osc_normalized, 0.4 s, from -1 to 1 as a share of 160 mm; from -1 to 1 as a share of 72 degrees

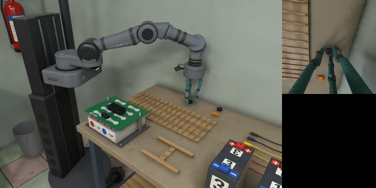R 694 142 13, 0 0 -100, -51 86 0, 36. Base. Camera 816 -867 563, -33 82 -46, 93 37 0

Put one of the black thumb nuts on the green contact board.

[0.002, -0.002, -0.011, 0.000, 0.000, 0.000, 0.78, 0.000, 0.000, 0.000]
